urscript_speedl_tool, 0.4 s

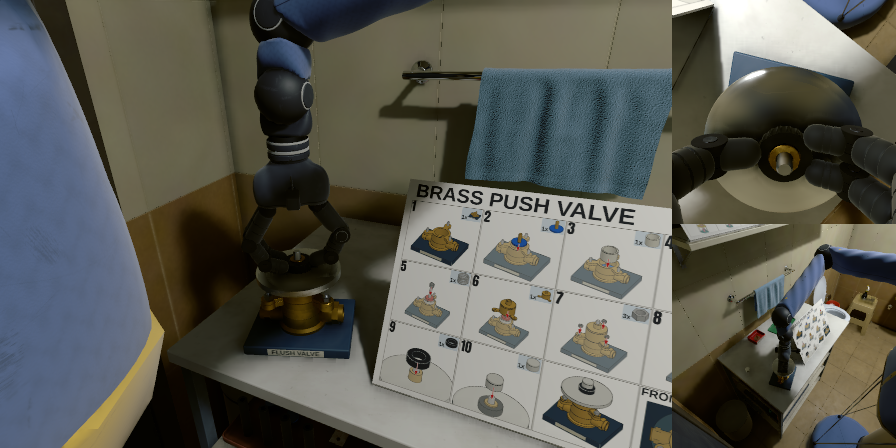R -75 348 604, -1 100 0, -100 -1 -6, 32, tips 0 -29 159, 15 24 160, -15 28 161. Camera 1276, -2 42 91, 100 4 0

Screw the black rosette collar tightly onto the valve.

speedl(in_tool([-0.001, 0.001, 0.000, 0.00, 0.00, 0.00]), a=5)
rq_move(184)
set_thumb([0.000, -0.027, 0.005])
set_index([0.000, 0.027, 0.003])
set_middle([0.000, 0.028, 0.004])
